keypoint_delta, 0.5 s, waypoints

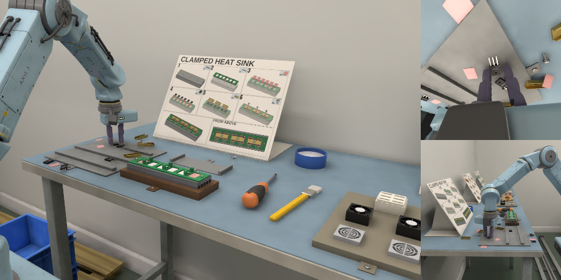R -294 318 1065, 1 100 1, 85 -1 52, 21. Base. Camera 335, 0 28 96, 100 -2 0

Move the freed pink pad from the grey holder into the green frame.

R497471496494500489506499514 B500500500
